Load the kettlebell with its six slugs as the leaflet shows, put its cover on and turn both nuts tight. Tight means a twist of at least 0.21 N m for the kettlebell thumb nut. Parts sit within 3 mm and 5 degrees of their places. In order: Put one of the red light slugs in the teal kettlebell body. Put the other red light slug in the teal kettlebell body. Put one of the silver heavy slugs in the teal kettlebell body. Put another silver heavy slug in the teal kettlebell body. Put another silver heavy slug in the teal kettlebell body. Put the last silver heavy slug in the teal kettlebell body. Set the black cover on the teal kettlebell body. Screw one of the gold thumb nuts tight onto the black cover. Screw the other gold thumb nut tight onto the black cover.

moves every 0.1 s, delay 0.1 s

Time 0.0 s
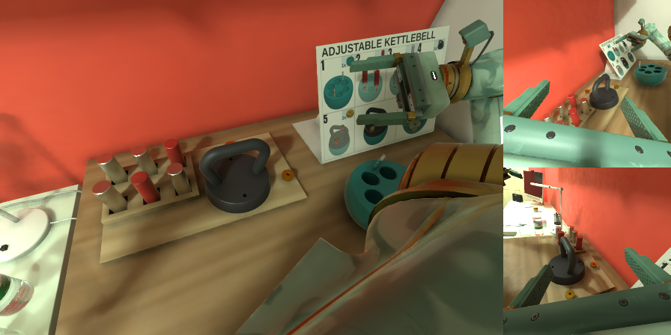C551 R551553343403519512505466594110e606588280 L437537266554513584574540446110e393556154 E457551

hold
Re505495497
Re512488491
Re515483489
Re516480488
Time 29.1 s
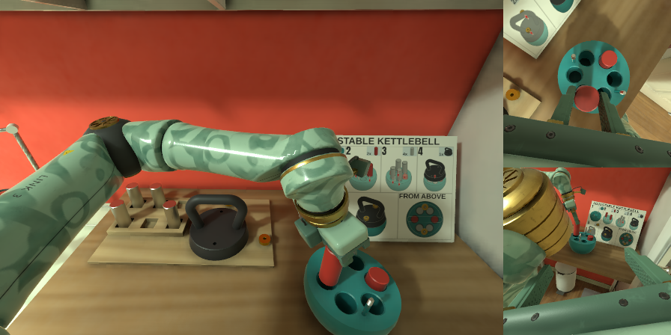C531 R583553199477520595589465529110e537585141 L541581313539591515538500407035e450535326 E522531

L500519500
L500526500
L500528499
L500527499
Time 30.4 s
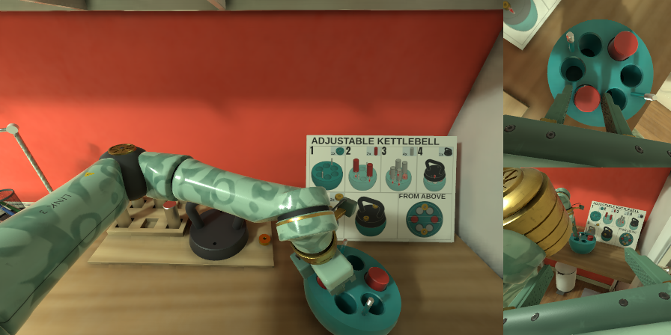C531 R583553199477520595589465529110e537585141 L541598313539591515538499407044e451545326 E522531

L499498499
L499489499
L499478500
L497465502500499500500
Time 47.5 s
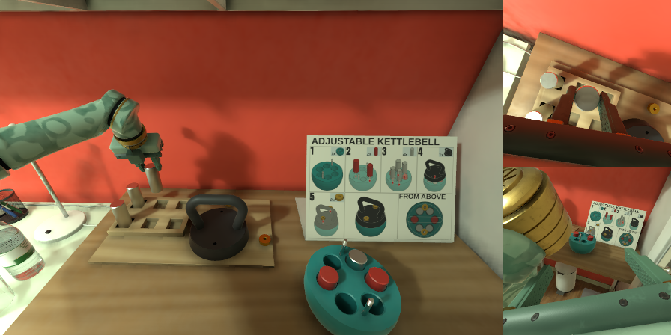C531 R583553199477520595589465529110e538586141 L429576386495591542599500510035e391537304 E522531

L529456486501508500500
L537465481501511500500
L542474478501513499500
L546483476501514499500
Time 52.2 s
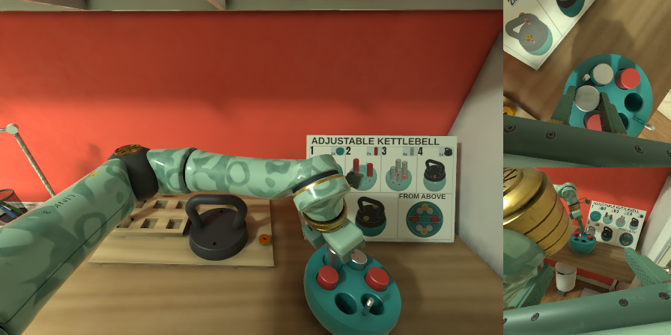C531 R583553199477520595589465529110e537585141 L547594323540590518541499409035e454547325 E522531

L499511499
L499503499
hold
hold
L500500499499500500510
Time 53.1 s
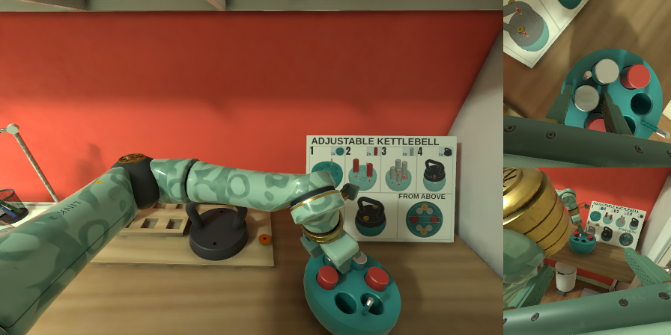C531 R583553199477520595589465529110e537586141 L547597323540590517541499409044e454549326 E522531

L496464501500499500500
L490456503500498500500
L476461508500495500500
L462471512500492501512
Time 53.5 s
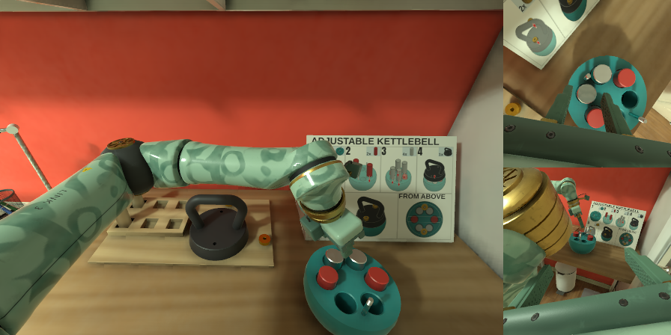C531 R583553199477520595589465529110e537586141 L544582324540590518543499410044e449539326 E522531

L453483515500490501500
L449494516500489500500
L447500517500489501500
L446501517499489501500
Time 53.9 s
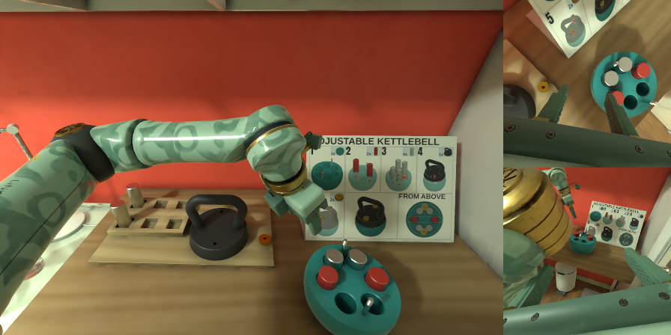C531 R583553199477520595589465529110e537586141 L523576331537590524557499418056e429536325 E522531

L446500517499489501500
L446501517500489501500
L446501517500489501500
L446500517500488501500
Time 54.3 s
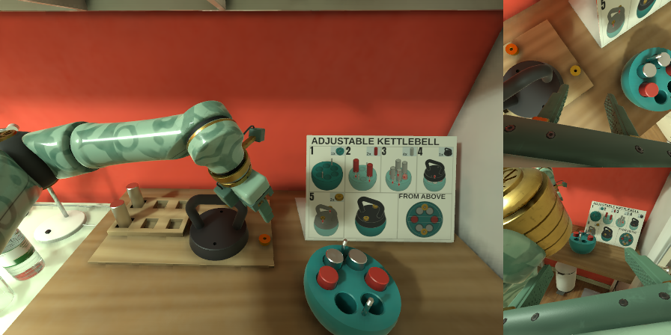C531 R583553199477520595589465529110e538586141 L500576338532590529569499428056e409538317 E522531

L447500517500488501500
L447500517500489501500
L446501516499489501500
L446500516499489501500
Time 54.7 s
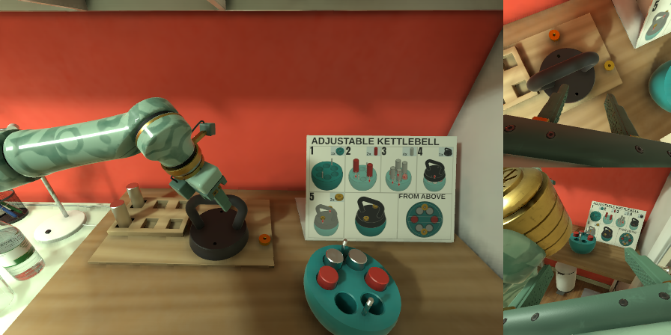C531 R583553199477520595589465529110e538586141 L477576346526590534580499440056e393539306 E522531

L446500516500489501500
L447500516500488501500
L447500517500488501500
L447500517500489501500
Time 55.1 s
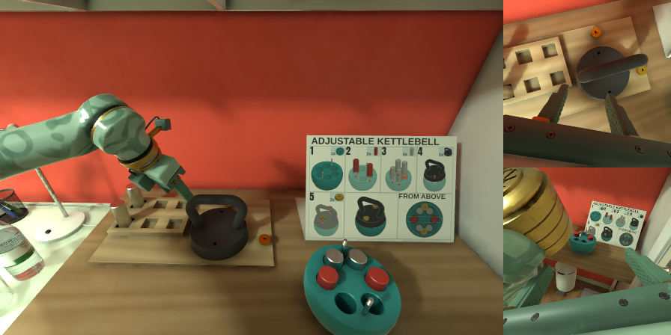C531 R583553199477520595589465529110e538586141 L451576354518591538590500457056e382540294 E522531

L447500516500489501500
L447502516500489500500
L447507516500490500500
L449512515500492501500
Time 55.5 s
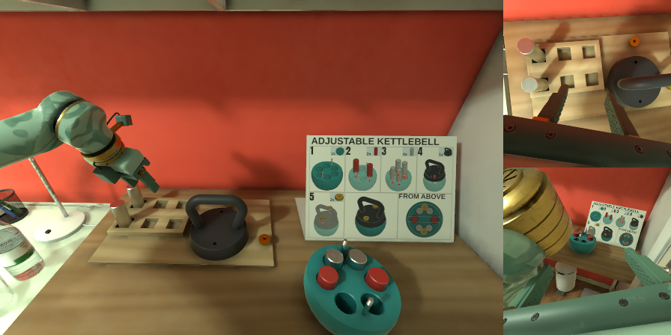C531 R583553199477520595589465529110e538586141 L431577360513591540595499470056e376541284 E522531

L454519514501494501500
L460523512501495501500
L471522508
L482516505
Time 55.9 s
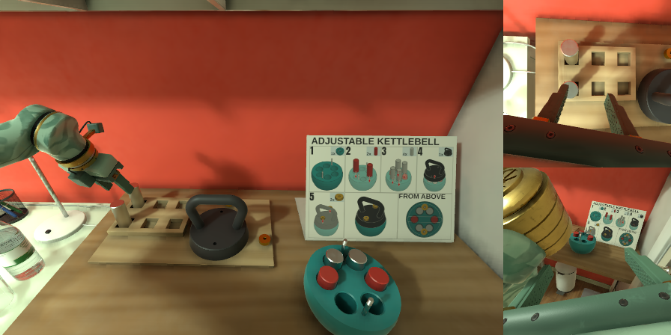C531 R583553199477520595589465529110e538586141 L412585366509591541598500479056e373541279 E522531

L492509502
hold
hold
L500499500
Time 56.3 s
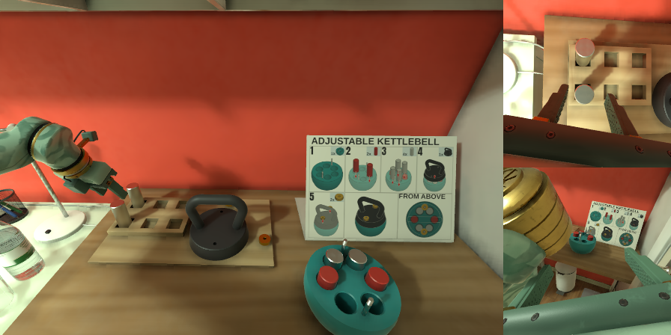C531 R583553199477520595589465529110e538586141 L408589367509591541598500479056e373541278 E522531

L500500500500500500497
L500507501
L500514501
L500518501
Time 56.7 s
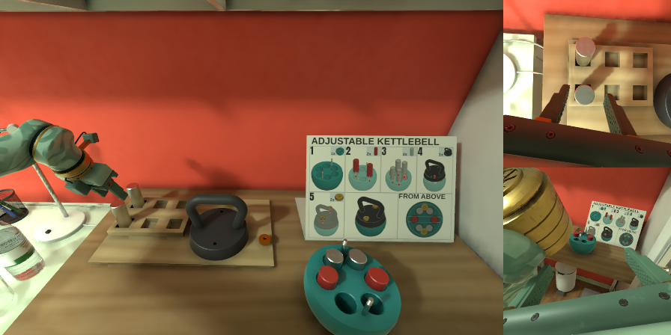C531 R583553199477520595589465529110e538586141 L408592367509591541598500479053e373541279 E522531

L500519501499500500500
L500516501
L500512500
L499507499
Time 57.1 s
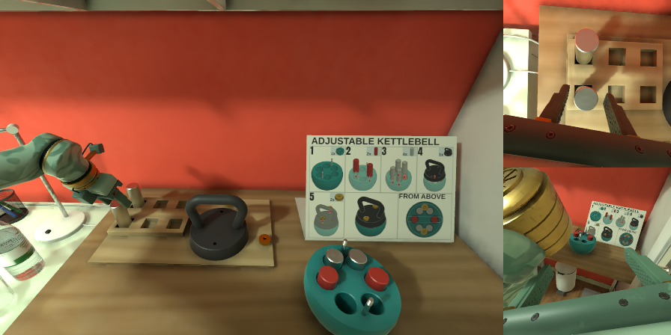C531 R583553199477520595589465529110e538586141 L408599367509591540598500479053e374542280 E522531

hold
hold
L501499500500500500476
hold
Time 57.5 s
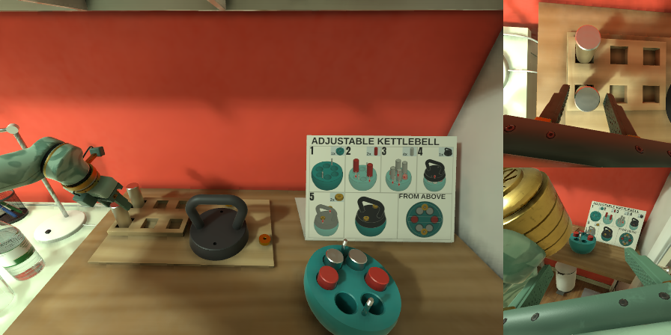C531 R583553199477520595589465529110e538586141 L408600367509591540598500479048e374542280 E522531

hold
hold
L500498500
L500490500501500500493
L500478500
